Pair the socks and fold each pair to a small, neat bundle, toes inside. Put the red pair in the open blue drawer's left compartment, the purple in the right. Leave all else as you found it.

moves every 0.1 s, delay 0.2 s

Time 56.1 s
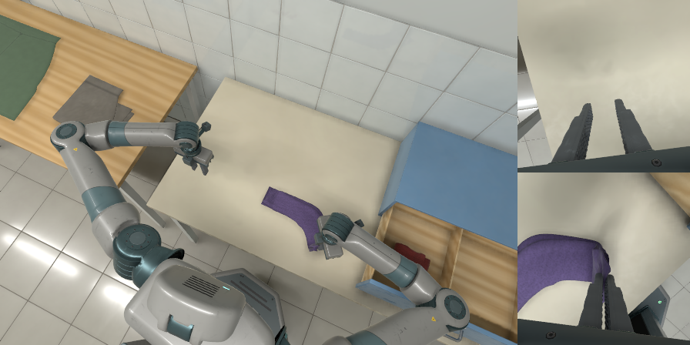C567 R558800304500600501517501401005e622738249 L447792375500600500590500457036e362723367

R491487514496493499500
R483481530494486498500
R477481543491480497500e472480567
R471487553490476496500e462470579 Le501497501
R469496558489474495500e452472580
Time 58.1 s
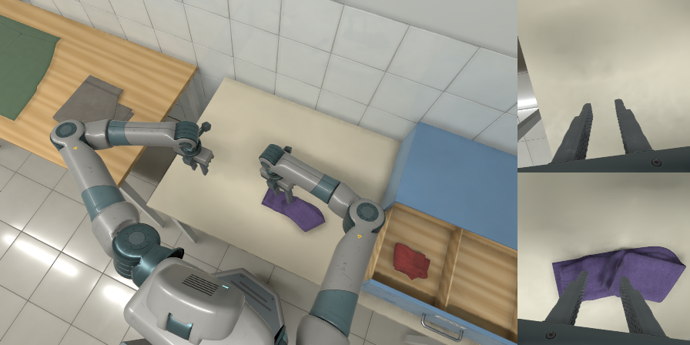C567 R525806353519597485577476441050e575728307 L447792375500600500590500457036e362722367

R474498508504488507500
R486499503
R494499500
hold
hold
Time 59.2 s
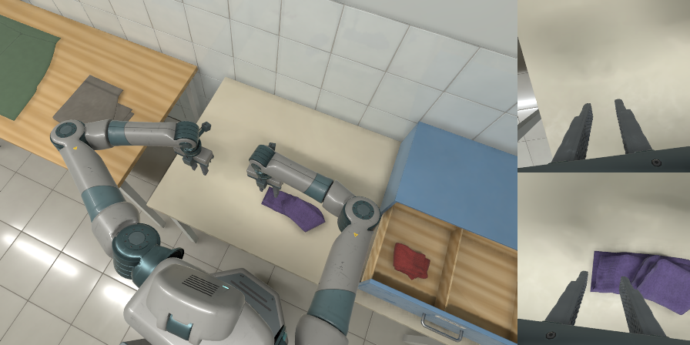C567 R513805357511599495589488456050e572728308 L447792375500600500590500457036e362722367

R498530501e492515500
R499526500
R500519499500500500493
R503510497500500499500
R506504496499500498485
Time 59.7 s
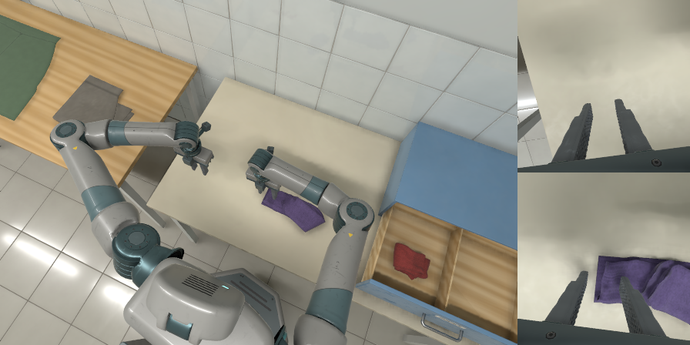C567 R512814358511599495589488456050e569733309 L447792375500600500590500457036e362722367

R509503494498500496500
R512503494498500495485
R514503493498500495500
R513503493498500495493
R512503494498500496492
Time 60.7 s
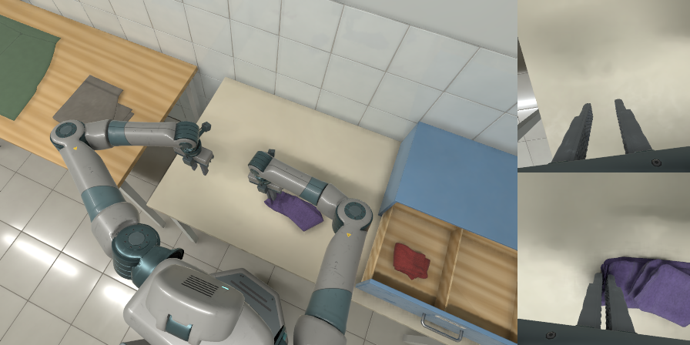C567 R516816356518598492588481456007e569733309 L447792375500600500590500457036e363722367

R507496495501500502500
R510488494502500504500
R514474492504500509500
R518462490506500512500
R518460489506500512495
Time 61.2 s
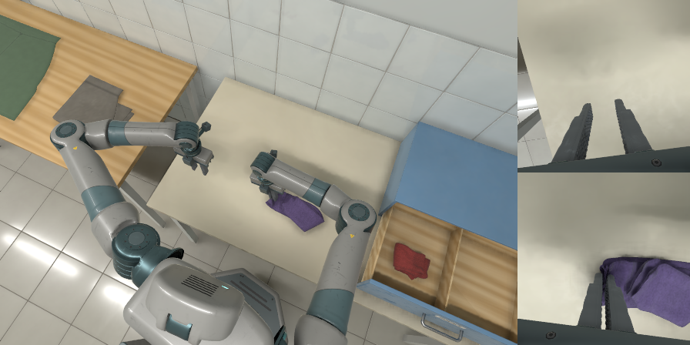C567 R518815355516598493588483456006e572733307 L447792375500600500590500457036e363722367

R515467491505500510500
R508480494
hold
R500497499500500501500
hold
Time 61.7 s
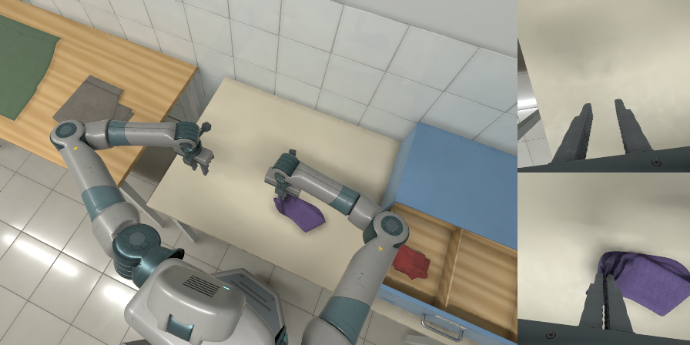C567 R525802352501600500590500456004e589728298 L447792375500600500590500457036e362722367

hold
R500499498
hold
hold
hold
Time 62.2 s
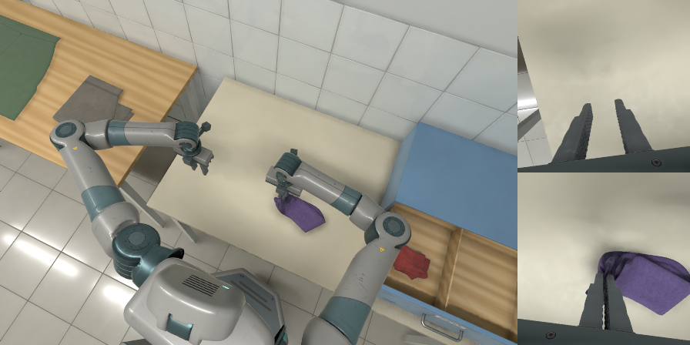C567 R525801352500600500590500456004e590727297 L447792375500600500590500457036e362722367

R507494494501502502500
R516488487502503504500
R530483477504506507500
R540482469505508509500e551496450
R547488463506510510500
R550496462506510511500
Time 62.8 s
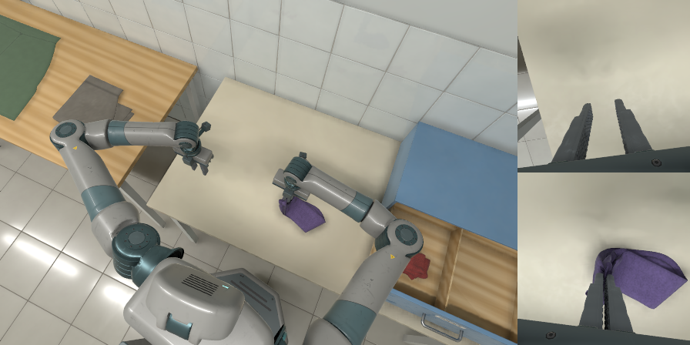C567 R531797347495600504587506452004e597727292 L447792375500600500590500457036e362722367

R549511462506510511500
R547523465506510510500
R539532470506508508500
R530533477505506506510
R520524484503503503505
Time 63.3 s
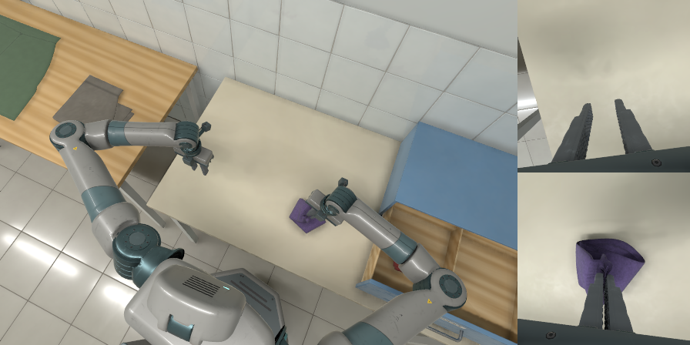C567 R552800332481597515577524441004e619731261 L447792375500600500590500457036e362722367

R514514488501502501513
R513505489
R513500488500500500526
R513493488
R509485491500501500500
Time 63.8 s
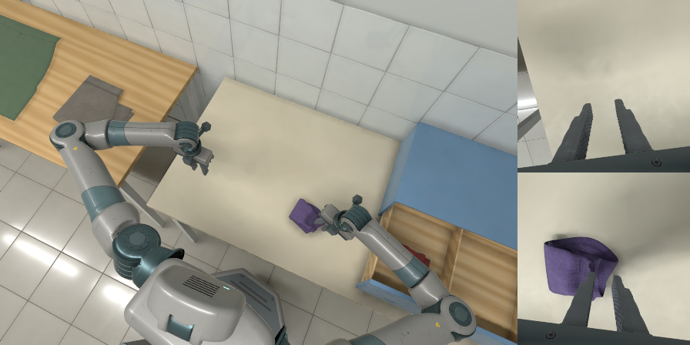C567 R561808325478596519573529438036e624737244 L447792375500600500590500457036e362722367

R499475501497505497500
R486469512494511493522
R473474524488524490500e476496570
R464484530484537488530e461502588
R464493528483549491500
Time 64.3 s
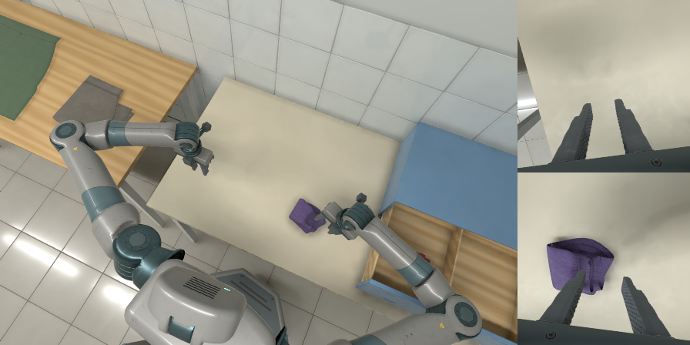C567 R562801324481597518571526434058e625732245 L447792375500600500590500457036e362722367

R471496522486557493531
R483498512491563497500
R492499504496565499510
R498499500499562500500
R500499499500556500500
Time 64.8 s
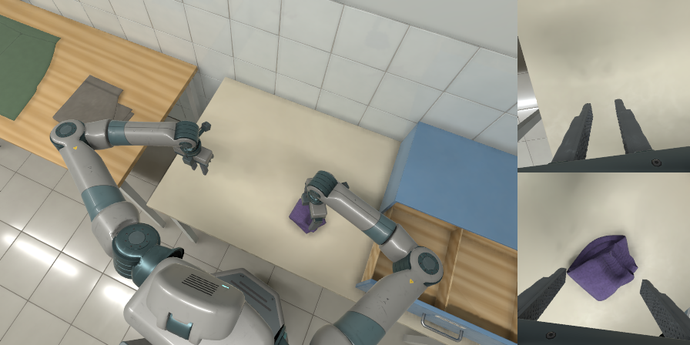C567 R548797336500600500500500400126e610734275 L446792375500600500590500457036e362722367

R500499499500542500500
R500499499500526500500
R500500499500512500500
hold
hold
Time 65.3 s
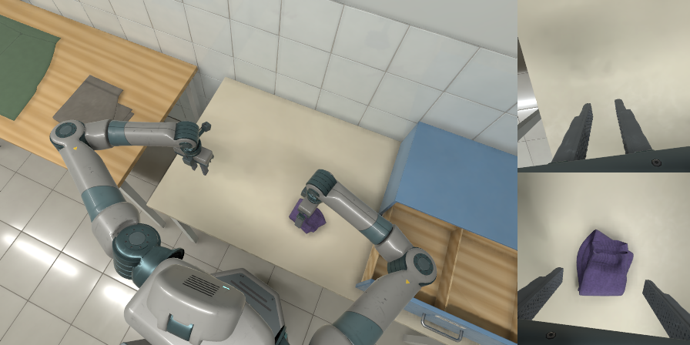C567 R548797336500600500439500421127e607739276 L447792375500600500590500457036e362722367

R500499499501500500500
hold
hold
R500499498500500500500
hold
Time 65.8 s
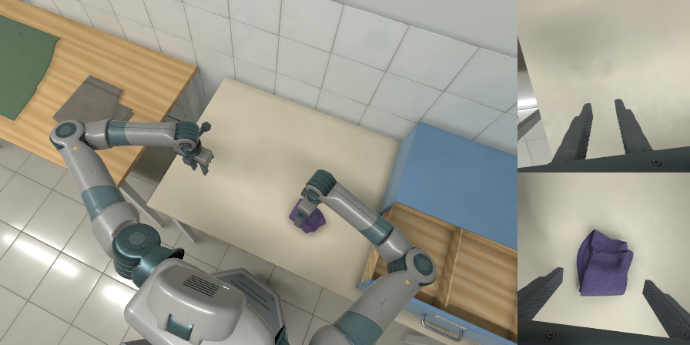C567 R548797336500600500436500423127e607739276 L447792375500600500590500457036e362722367

R501502499
R502512500
R503525500
R503540499
R502547499
R501541499
R500528499500500500480
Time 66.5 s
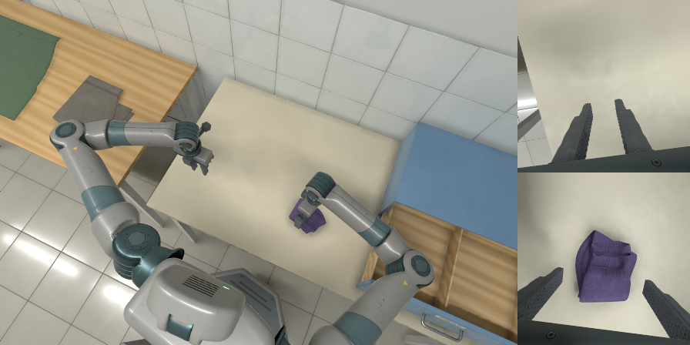C567 R549805336500600500436500423127e607743274 L447792375500600500590500457036e362722367

R500514500
R499505499501500500461
R499500500501500500500
R499499500501500500460
R499499501500500500490
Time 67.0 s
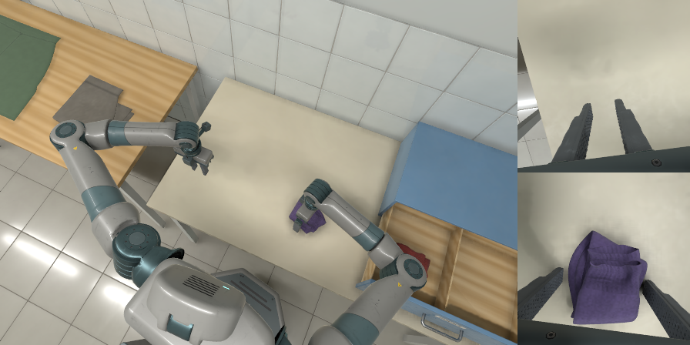C567 R549817336500600500436500423127e605749273 L447792375500600500590500457036e362722367

R499499501500500500490
R498499500500500500490
R498499500500500500490
R499499500500500500490
R499499500500500500490
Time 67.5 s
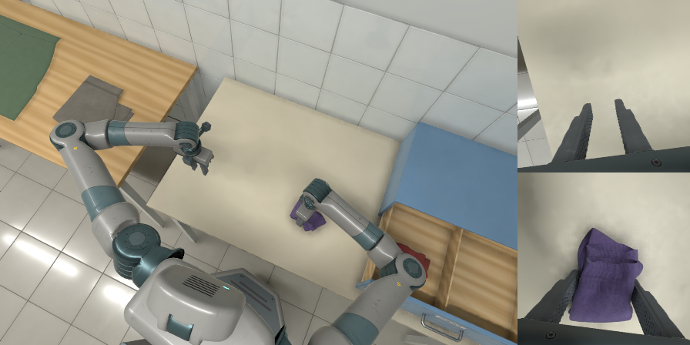C567 R548817337500600500436500423077e605750273 L447792375500600500590500457036e362722367

R499499500500500500490
R499499500501500500490
R499499500501500500490
R499498500500500500490
R499493499500500500490
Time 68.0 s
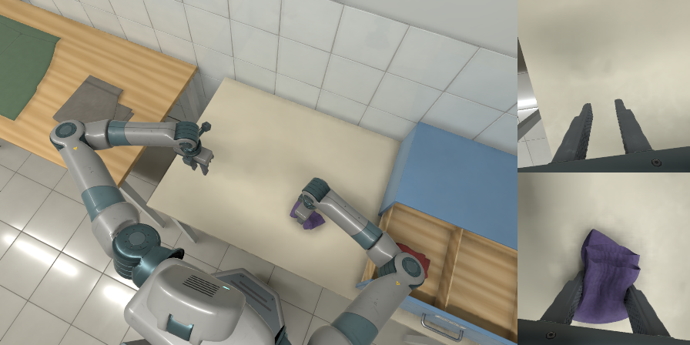C567 R548817338500600500436500423060e604750274 L447792375500600500590500457036e362722367

R500486499500500500490
R500474499500500500490
R500463499500500500490e505478507
R500453499500500500493
R500449498
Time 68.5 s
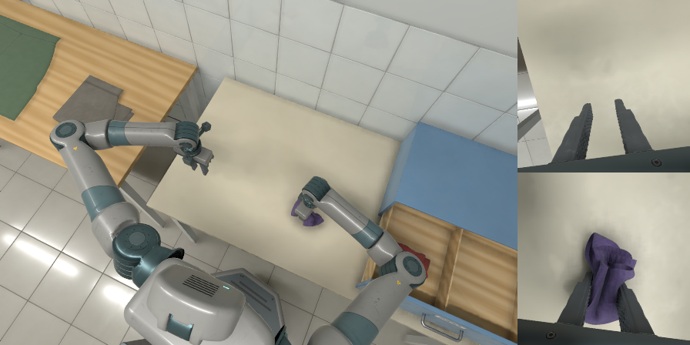C567 R547814338500600500436500423034e604748275 L447792375500600500590500457036e362722367

R500455498
R500466498
R500481499
hold
hold
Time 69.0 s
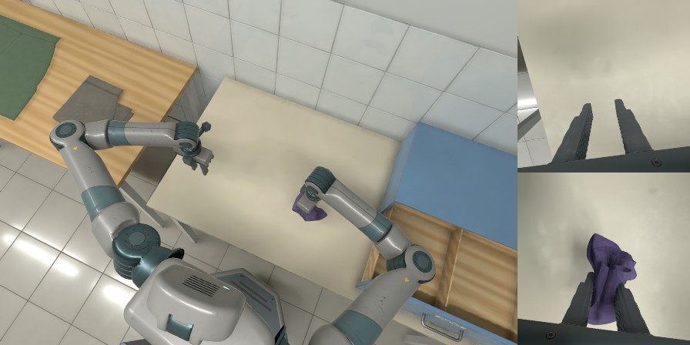C567 R547794338500600501436501423028e607737278 L447792375500600500590500457036e362722367

hold
R507494495
R515487491
R531476484500499500500
R544469477500497500500e530470467
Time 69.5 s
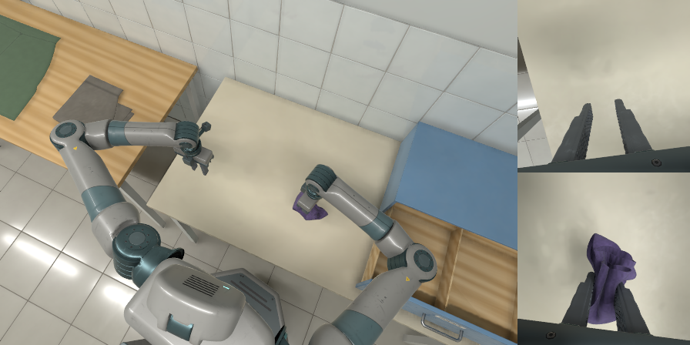C567 R547792338500600500436500423028e607736278 L447792375500600500590500457036e362722367

R560468470500497500500e538463452
R568473465500496500500e539466441
R573483463
R574491463500496500500
R574497463500496500500
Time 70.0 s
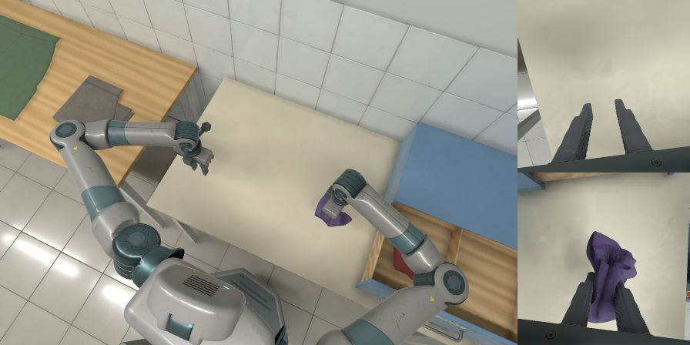C567 R568781328500600501438501421028e620724262 L447792375500600500590500457036e362722367

R574499463500496500500
R574499462499496500500
R575499462499496499500
R575499462500496499500e507491447
R574500463500497499500
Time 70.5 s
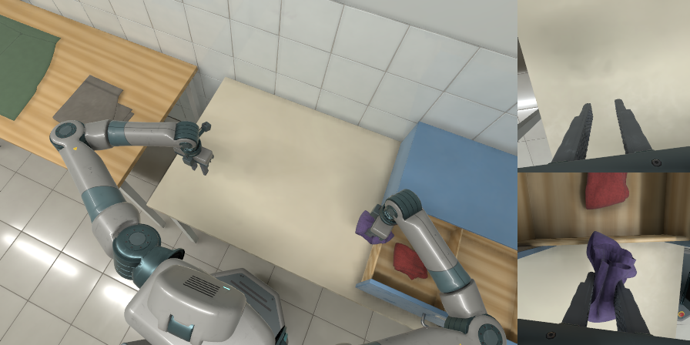C567 R600779312499600501443500418028e630721233 L447792375500600500590500457036e362722367

R574499463500497499500
R573499463500496499500
R574499463500496499500
R574500463500496499500
R574500463500496499500e499494481
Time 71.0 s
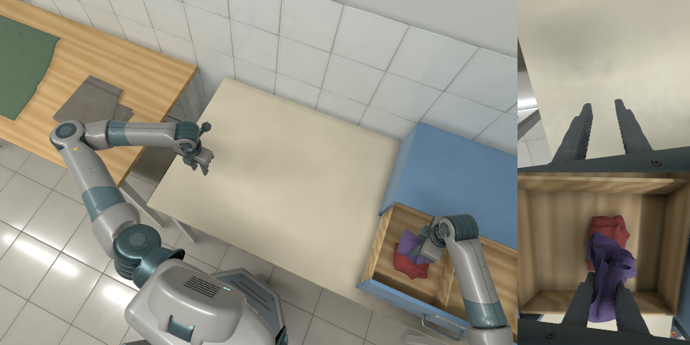C567 R633779297499600500448500415028e632718211 L447792375500600500590500457036e362722367

R574499463500496499500
R574498463500496499500
R573500464500496499500
R572503465500497499500
R568510467500497499500
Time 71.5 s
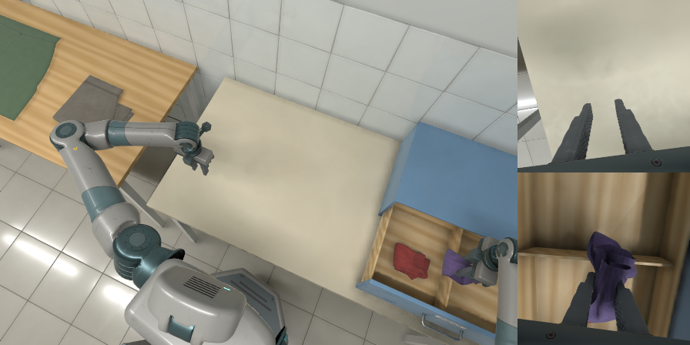C567 R666779281499600500453500412028e632716203 L447792375500600500590500457036e362722367

R557523473500497498500
R543538479500497498500
R526551487
R514558494
R504556499
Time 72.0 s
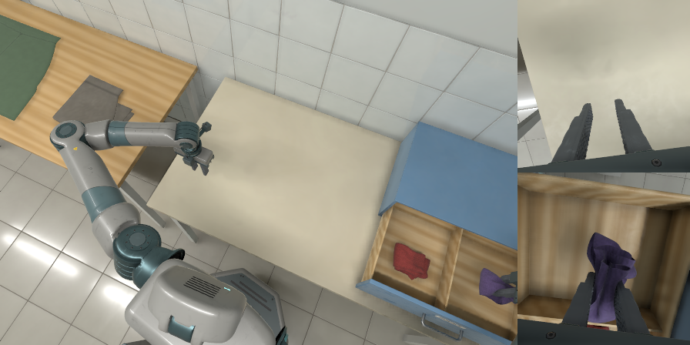C567 R693786267499600501457500410028e632718208 L447792375500600500590500457036e362722367

R500548500
R499534500
R499522500500500499540
R499510500500500500540
R499502501500500500540
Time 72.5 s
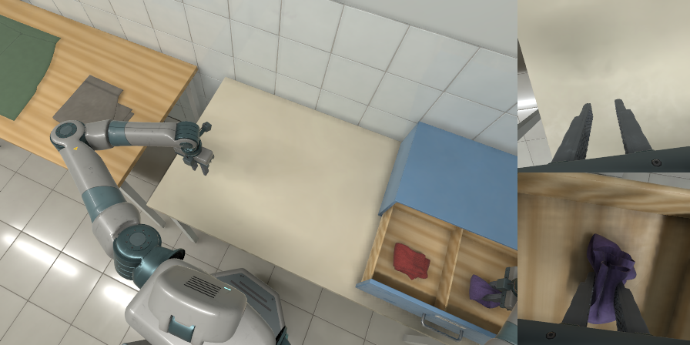C567 R697807266499600500458500409028e631728213 L447792375500600500590500457036e362722367

R499498501500500500540
R499496500500500499540
R499497499500500499523
hold
hold
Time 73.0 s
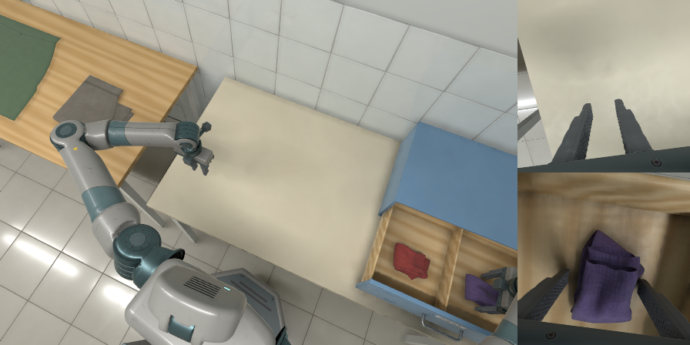C567 R697811266500600500458500409110e631729214 L447792375500600500590500457036e362722367

hold
hold
R498498500
R497497500
hold
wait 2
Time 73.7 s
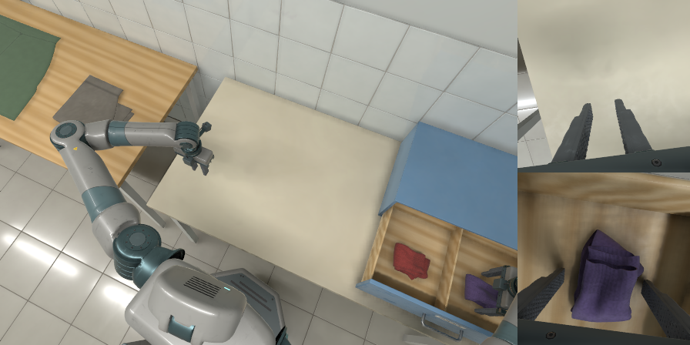C567 R697810266500600500458500409122e631729213 L447792375500600500590500457036e362722367

R499491500
R499480500
R499462499
R499446499e504475495
R499435499
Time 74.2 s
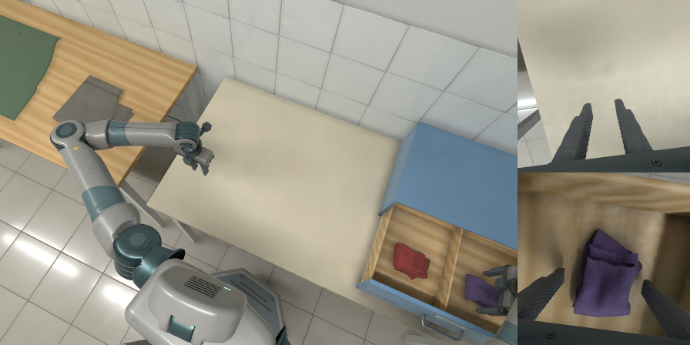C567 R697807266500600500458500409122e631728213 L447792375500600500590500457036e362722367

R499430500
R499434499
R499442500500500501500
R499457499
R499471499
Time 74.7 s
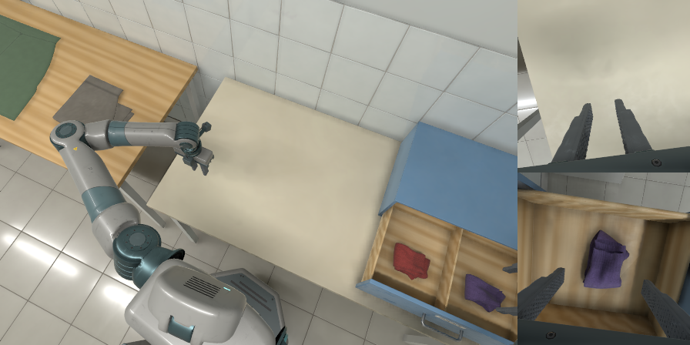C567 R697782266501600500458501409122e632717209 L447792375500600500590500457036e362722367

R499484499
hold
hold
hold
hold
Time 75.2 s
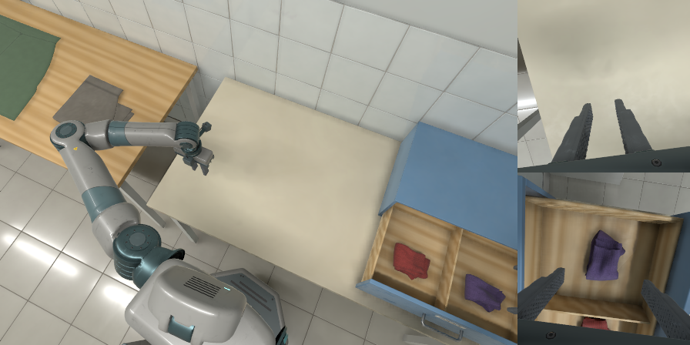C567 R697770266500600500458500409122e632712211 L447792375500600500590500457036e362722367

hold
hold
hold
hold
hold
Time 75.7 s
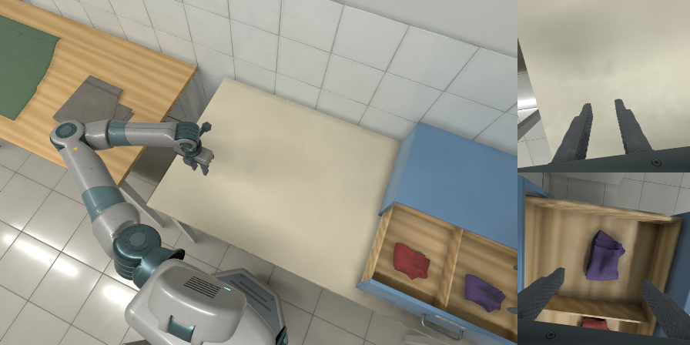C567 R697770266500600500458500409122e632712211 L447792375500600500590500457036e362722367

hold
hold
hold
hold
hold
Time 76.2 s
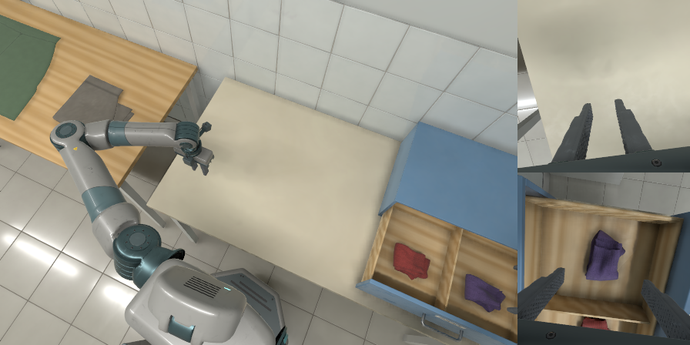C567 R697770266500600500458500409122e632712211 L447792375500600500590500457036e362722367

done
